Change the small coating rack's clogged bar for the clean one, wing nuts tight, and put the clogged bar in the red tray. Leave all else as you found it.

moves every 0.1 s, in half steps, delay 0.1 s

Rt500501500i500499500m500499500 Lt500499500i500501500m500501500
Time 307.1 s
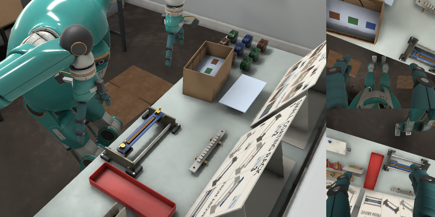C542 R450650410499600499528501596126t500425646i512574647m488574647e385627397 L507659501500600500470500405126t500575645i512426647m488426647e516615575

Rt500509500i500491500m500491500 L499500504500492500500t500491500i500509500m500509500
R500500500501500498500t500512500i500488500m500488500 L496498512500478500500t500488500i500512500m500512500
Rt500511500i500489500m500489500 L492494526500456500500t500489500i500511500m500511500
Rt500508499i500490499m500490499 L488492538500432500500t500491500i500511500m500511500
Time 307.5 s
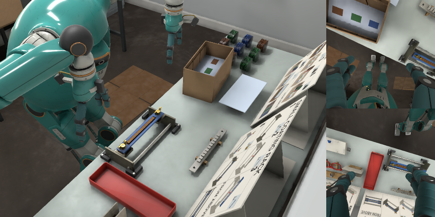C542 R450650410500600500528500596109t500436646i512562647m488562647e385627397 L507658504500600500487500401110t500564646i512437647m488437647e517614577

Rt500507500i500489500m500489500 L487492547502418501500t500493500i500511500m500511500
Rt500506500i500489500m500489500 L484492550502412501500t500494500i500511500m500511500
Rt500506500i500488500m500488500 L483492552500408500500t500494500i500511500m500511500
Rt500507500i500489500m500489500 L484492550500406500500t500494500i500511500m500511500e488470555
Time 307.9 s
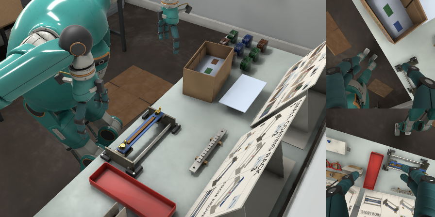C542 R450650410500600500528500596090t500444646i512550647m488550647e385627397 L503656515500600499550499413090t500556646i512449647m488449647e516610588

Rt500507500i500489500m500489500 L484492550502408501500t500493500i500511500m500511500
Rt500508500i500488500m500488500 L485492548502414501500t500492500i500511500m500511500
Rt500509500i500488500m500488500 L488494541500428500500t500491500i500512500m500512500
Rt500509500i500488500m500488500 L492494526500450500500t500491500i500512500m500512500
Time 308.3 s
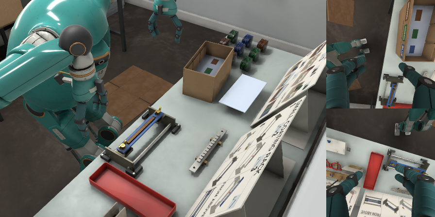C542 R450650410500600500528500596067t500452646i512537647m488537647e385627397 L500655525501600499591499459069t500548646i512462647m488462647e513605599

Rt500509500i500495500m500495500 L495496514502472501500t500491500i500506500m500506500
Rt500509500i500495500m500495500 Lt500491500i500506500m500506500
Rt500512500i500497500m500497500 Lt500489500
Rt500501500i500498500m500498500 L500500500t500496500i500501500m500501500
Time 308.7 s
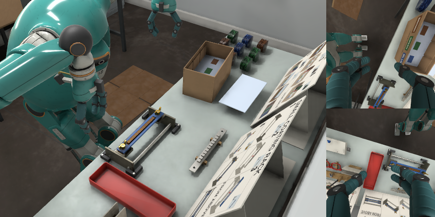C542 R450650410500600500528500596049t500463646i512530647m488530647e385627397 L500654527500600500596500471050t500537646i512470647m488470647e512604600

Rt500509498i500491498m500491498 Lt500491498i500509498m500509498
Rt500505500i500499500m500499500 Lt500495500i500501500m500501500
Rt500512497i500493498m500493498 Lt500489497i500508498m500508498
R502502504503498500500t500520494i500487496m500487496 Lt500480494i500513496m500513496
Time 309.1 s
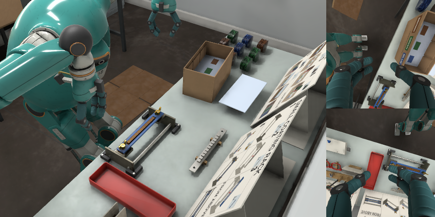C542 R450650410500600500528500596037t500471645i512525646m488525646e385627397 L500654527500600500596500471038t500529645i512474646m488474646e512604600

R504504508506492499500t500500501i500503500m500503500 Lt500500501i500498500m500498500
R507508515508488496500t500494502 Lt500506502
R511510522512484494500
R515510528516480492500t500495501
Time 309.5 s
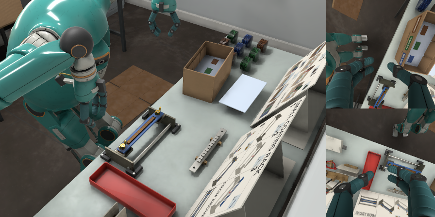C542 R452652413502600506520494598037t500472645i512526646m488526646e384628397 L500654527500600500596500471037t500527645i512474646m488474646e512604600

R517512534521476491500
R520514541524472487500
R523512548526468484500
R524508556531466480500e501522496
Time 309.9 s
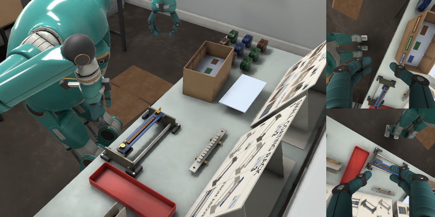C542 R456654422508597524498476597040t500471645i512528646m488528646e384629397 L500654527500600500596500471040t500529645i512473646m488473646e512604600

R525504562533464477500e501524496
R527500566537464472500e501528496
R528494571539464469500
R531482574543466464500
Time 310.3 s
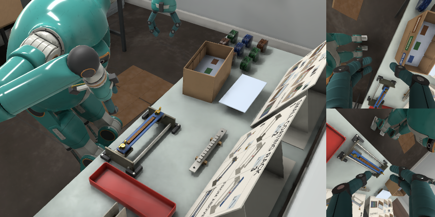C542 R462654437515584552466455583040t500471645i512528646m488528646e385634396 L500654527500600500596500471040t500529645i512473646m488473646e512604600

R533476575546468459500
R534466573548472456500
R536456570549476454500
R539448562550482450500
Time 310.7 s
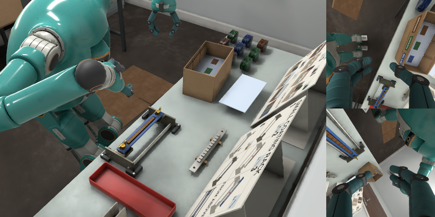C542 R469646454522554581435446554040t500471645i512528646m488528646e386639395 L500654527500600500596500471040t500529645i512473646m488473646e512604600

R542442554551490448500e515546496
R547438545551498448500e517542497
R553438532551506452500e521538498
R559442520548514456500e521536498
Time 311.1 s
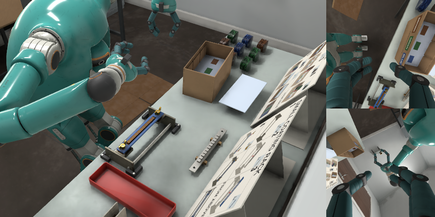C542 R480632464532510594415458533040t500471645i512528646m488528646e391647394 L500654527500600500596500471040t500529645i512473646m488473646e512604600

R566452507544524462500e527538500
R574462499541532470500e529540501
R579478495535536478500e533536501
R585498494526540487500e538532502
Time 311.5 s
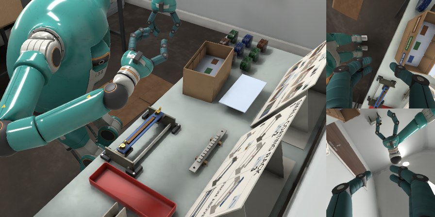C542 R496622465549473583414468540040t500471645i512528646m488528646e398655394 L500654527500600500596500471040t500529645i512473646m488473646e512604600

R591520496518542498500e544532504
R594538502509540509500e547528503
R591554513497538518500e555518505
R586564524487532525500e561510507
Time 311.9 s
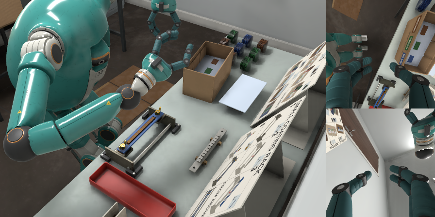C542 R516629464572470563430462561040t500471645i512528646m488528646e409660395 L500655527500600500596500471040t500529645i512473646m488473646e512604600

R576564534478524531500e566498507
R562556541473516532500e567486508
R545548544468508531500e565478509
R532538545465502529500e563466508
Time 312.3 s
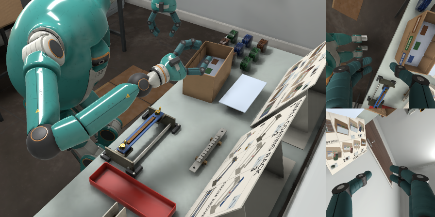C542 R531642472583498556448461576040t500471645i512528646m488528646e423659397 L500654527500600500596500471040t500529645i512473646m488473646e512604600

R519534545462498530500e562460509
R505532545460494528500e557458513
R493530544459488527500e551454514
R483532542458484529500
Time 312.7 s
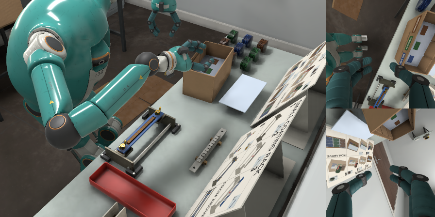C542 R532650482578531555451474583040t500471645i512528646m488528646e435650400 L500654527500600500596500471040t500529645i512473646m488473646e512604600

R472532536456480528500
R464526531456478525500
R456522525456476525500e539444520
R450520519457474526500e533442519
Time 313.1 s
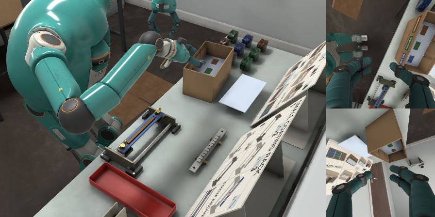C542 R524657489560562550441491581040t500471645i512528646m488528646e444639404 L500654527500600500596500471040t500529645i512473646m488473646e512604600

R446514511458472524500e529446521
R443510504459470523500e523450519
R444504500461472521500e521448519
R443502494463472521500e519454521
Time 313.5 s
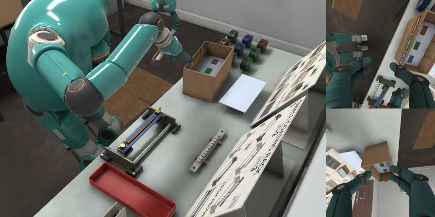C542 R512660490538584538426503567040t500471645i512528646m488528646e449628408 L500654527500600500596500471040t500529645i512473646m488473646e512604600

R444496490465472522500e515452520
R446492486468474521500e512454518
R452488485470476518500e509458519 Le500500500
R454490485473478518500e509464519
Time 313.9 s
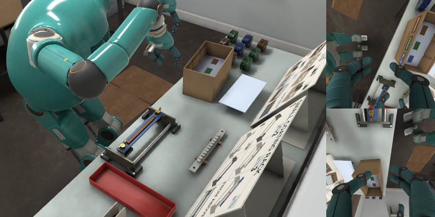C542 R499660487519596522413506550040t500471645i512528646m488528646e452618412 L500655527500600500596500471040t500529645i512473646m488473646e512604600

R457486484477480515500e506468516
R462486485480482515500e504470515
R466488486482484515500e504474515
R472486488485488511500e502478511
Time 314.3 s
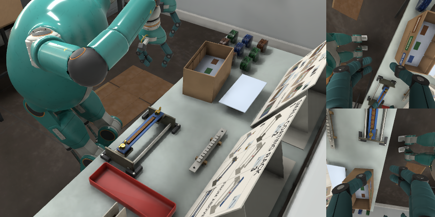C542 R491657484506599508407503536040t500471645i512528646m488528646e452612415 L500655527500600500596500471040t500529645i512473646m488473646e512604600

R476486488487490508500e500480510
R482490490490490508500e499480509
R487494494493494507500e499488504
R492496497
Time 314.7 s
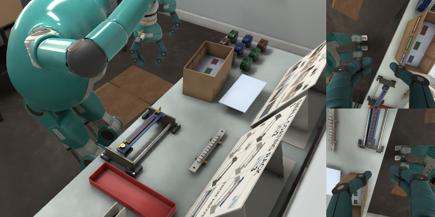C542 R486655482501600501405500530040t500471645i512528646m488528646e452608416 L500654527500600500596500471040t500529645i512473646m488473646e512604600

R497498498499498502500
hold
R500500500
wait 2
B501498497
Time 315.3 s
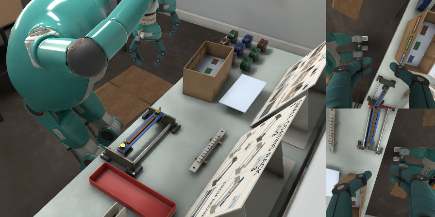C542 R486654481500600500404500529040t500471645i512528646m488528646e452608416 L500654527500600500596500471040t500529645i512473646m488473646e512604600

B504492489
B508485480
B511478471
B514473464
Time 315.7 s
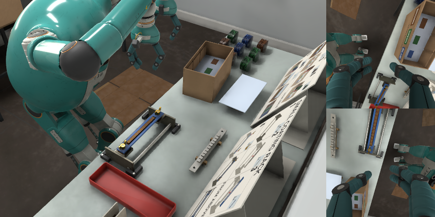C542 R484654471500600500406500534040t500471645i512528646m488528646e447608407 L500654516500600500594500466040t500529645i512473646m488473646e516604588

B516469458
B517466455
B517465454
B517467455
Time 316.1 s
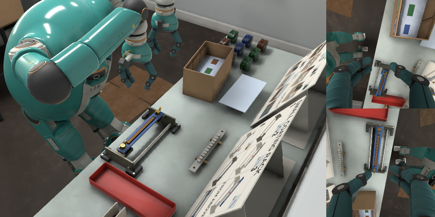C542 R477654445500600500411500546040t500471645i512528646m488528646e431608387 L499654487500600500588500453040t500529645i512473646m488473646e525604557

B515469458
B513473463
B511478471
B508485479
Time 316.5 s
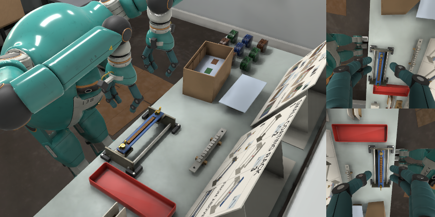C542 R468654423500600500417500556040t500471645i512528646m488528646e416608372 L494654463500600501583500444040t500529645i512473646m488473646e528604530

B505492488
hold
hold
hold
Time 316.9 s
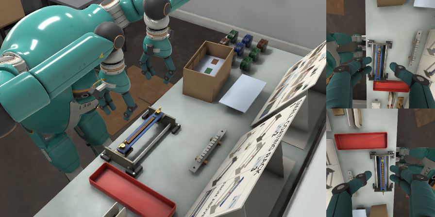C542 R466654420500600500418500558040t500471645i512528646m488528646e413608369 L494654459500600500581500442040t500529645i512473646m488473646e528604525

hold
hold
hold
hold
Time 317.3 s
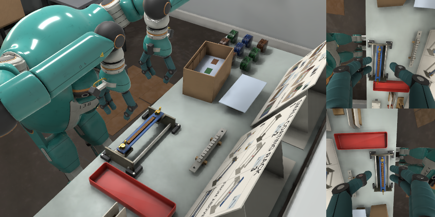C542 R466654420500600500418500558040t500471645i512528646m488528646e414608369 L494654459500600500581500442040t500529645i512473646m488473646e528604525

E501499
E516489
E545470
E577449
E600434
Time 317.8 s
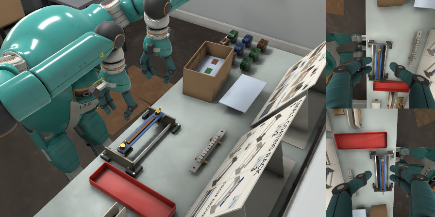C542 R466654420500600500418500558040t500471645i512528646m488528646e414608369 L493654459500600500581500442040t500529645i512473646m488473646e528604525

E604431
E588442
E556463
hold
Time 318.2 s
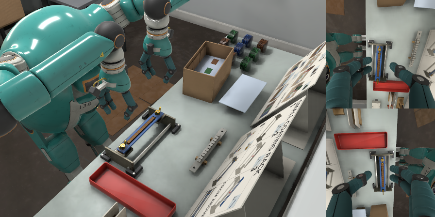C542 R466654420500600500418500558040t500471645i512528646m488528646e414608369 L494654459500600500581500442040t500529645i512473646m488473646e528604525

hold
hold
hold
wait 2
R498512501 L500512500
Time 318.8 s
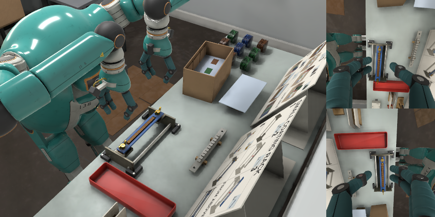C542 R466654420500600500418500558040t500471645i512528646m488528646e414608369 L493654459500600500581500442040t500529645i512473646m488473646e528604525

R500528503 L500528500
R500552506 L498554501500502500500
R499570508500502500500 L498572501
R498584510 L498586501500502500500
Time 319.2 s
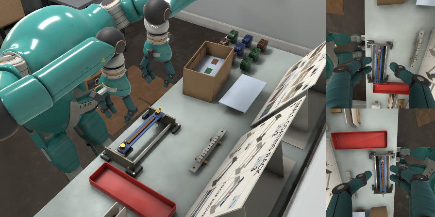C542 R466663421500600500419500558040t500471645i512528646m488528646e415613368 L493663459500600500581500441040t500529645i512473646m488473646e530609524

R498586510e513534494 L498588501
R496574508e512526495 L498576501500502500500
R497558505 L498560501
R498538504 L498538501
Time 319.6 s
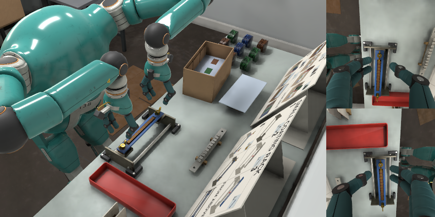C542 R465680423500600500419500559040t500471645i512528646m488528646e417619367 L493680459500600500580500440040t500529645i512473646m488473646e533617522

R500520500 L500520500
R500508500 L501508502
R500502500500502500500
L500500500
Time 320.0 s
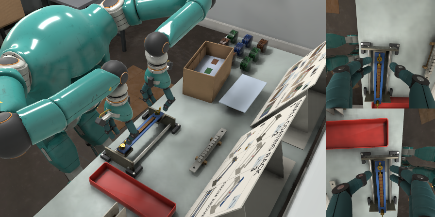C542 R465684423500600500419500559040t500471645i512528646m488528646e418621366 L493684459500600500580500440040t500529645i512473646m488473646e533619522

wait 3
R500500500
hold
hold
R495512507t500501500 L493512511t500497499i500501500m500501500
R493526514t500509498i500494499m500494499 L487524522t500487496i500509498m500509498
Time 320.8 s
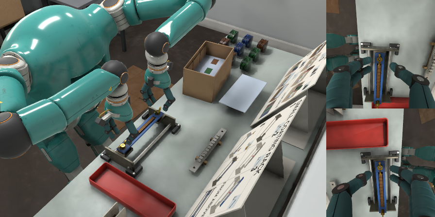C542 R465684423500600500420500559040t500471645i512528646m488528646e418621366 L493684460500600500580500440040t500529645i512473646m488473646e533619523

R493532514t500503500i500498500m500498500 L490530519t500497499i500502500m500502500
R495528512t500508498i500494499m500494499 L494528515t500486496i500511497m500511497
R493516526t500518493i500486496m500486496 L493518529t500504502i500498501m500498501e504498523
R486506543t500503500i500498500m500498500 L488506544t500493499i500506499m500506499e503490534
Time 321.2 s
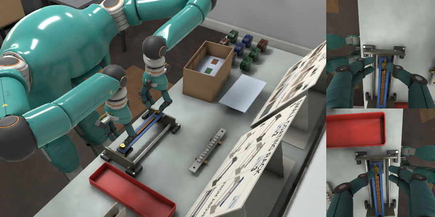C542 R464690426500600500420500560030t500477644i512524646m488524646e421624367 L491690464500600500580500440024t500521643i512479645m488479645e534621525

R466500534t500511497i500494499m500494499 L467502538t500505503i500496502m500496502
R447500505t500491503i500507503m500507503 L448502510
R456498466t500490503 L455498468
R484500443t500490503 L479498441t500503501
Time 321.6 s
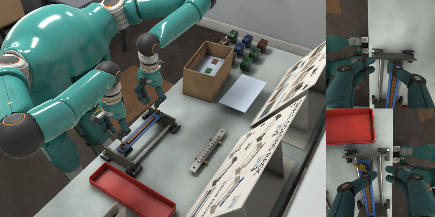C542 R456690431500600500419500559022t500481644i512520645m488520645e417623366 L484691469500600500580500440031t500525646i512478646m488478646e533620521

R520500449t500497501 L516498445
R547500469 L545500467t500502500
R552498506 L556502505
R542500538 L547500537t500503500
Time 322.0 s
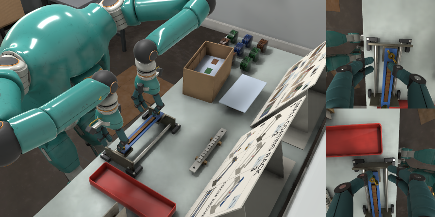C542 R461690421500600500420499560031t500476646i512524647m488524647e416625365 L488690459500600500580500440031t500524646i512477646m488477646e533622520

R512498555e553494523 L512500555
R480498556e533488517 L478500555e503488531
R452498530 L452500530
R445496494t500503499 L444496492t500496499
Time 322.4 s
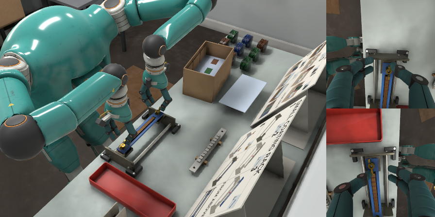C542 R462690432500600500420500559035t500472646i512524647m488524647e423623368 L489690469500600500580500440037t500530646i512477647m488477647e534620526

R462502458 L461500460t500495499
R492502441t500504499 L489500441t500494499
R527502451t500502499 L526500450
R552500475t500499500 L552500475
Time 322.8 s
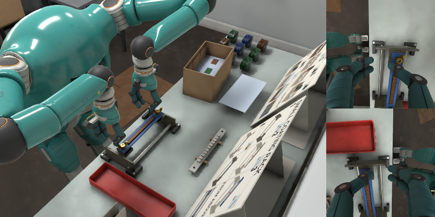C542 R456690423500600500419500559029t500478645i512524647m488524647e413624364 L483690461500600500580500440029t500523645i512477647m488477647e533621517

R551500514 L553500513
R536500546t500495501 L537502544t500504501
R502500558t500495502e548492523 L504502557t500504501e506494550
R470498551t500497501 L469500553t500502500e501490523
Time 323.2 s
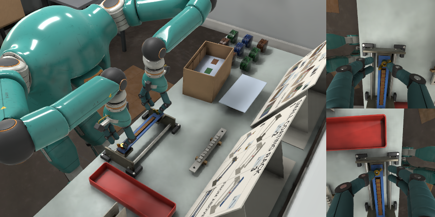C542 R465690427499600500420500560032t500474645i512524647m488524647e423624368 L492690465500600500580500440032t500525646i512477647m488477647e534621527

R449498520 L446500519e496488480
R446500483t500502500 L446500483
R472500451t500504499 L472498451t500497499
R502502441t500504499 L503500438t500497499
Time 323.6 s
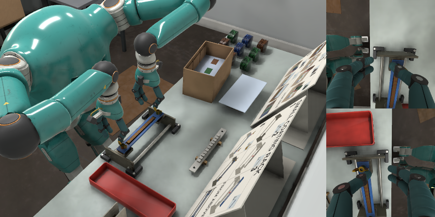C542 R456689429500600500419500559034t500473646i512524647m488524647e415623365 L482690467500600500580500440033t500527646i512477647m488477647e533620519

R538500458t500502500 L536500456t500499500
R557500486t500499500 L555500488
R548500525 L549500527
R527500553t500496501 L527500553t500504501
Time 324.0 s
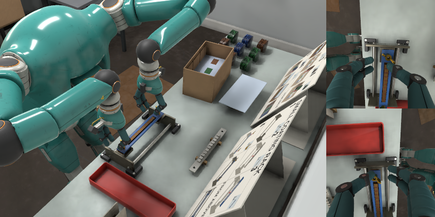C542 R463689422499600500420499560028t500479645i512524647m488524647e418624366 L489690460500600500580500440028t500522644i512477647m488477647e534621522

R492500559t500496501e542494519 L492502556t500504501
R461500543e511488507 L461502543e498488510
R444498505 L445500507t500498500e493486467
R451498470 L450498469t500496500e490496438
